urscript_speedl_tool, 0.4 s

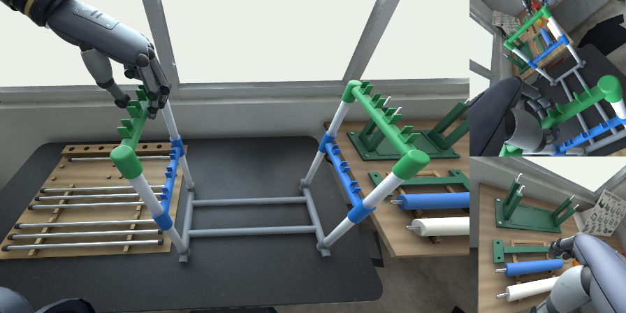R 470 267 208, 0 100 0, 56 0 83, 96, tips 15 -12 123, 21 106 124, 4 106 125, -13 107 122, -28 104 102. L -147 184 264, 0 100 0, -100 0 -7, 14, tips 15 -32 124, 24 -61 126, 6 -61 125, -10 -43 56, -22 -42 51. Base. Head 6 49. Camera 610, 0 75 66, 100 0 0

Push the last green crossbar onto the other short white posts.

speedl(in_tool([0.000, 0.000, 0.000, 0.00, 0.00, 0.00]), a=5) # right
rq_move(0) # right
set_thumb([0.000, 0.000, 0.000]) # right
set_index([0.000, 0.000, 0.000]) # right
set_middle([0.000, 0.000, 0.000]) # right
set_ring([0.000, 0.000, 0.000]) # right
set_little([0.000, 0.000, 0.000]) # right
speedl(in_tool([0.000, 0.000, 0.014, 0.00, 0.00, 0.00]), a=5) # left
rq_move(255) # left
set_thumb([0.000, 0.000, 0.000]) # left
set_index([0.000, 0.000, 0.000]) # left
set_middle([0.000, 0.000, 0.000]) # left
set_ring([0.000, 0.000, 0.000]) # left
set_little([0.000, 0.000, 0.000]) # left
set_base([0.000, 0.000, 0.000])
set_head([0.00, 0.00])
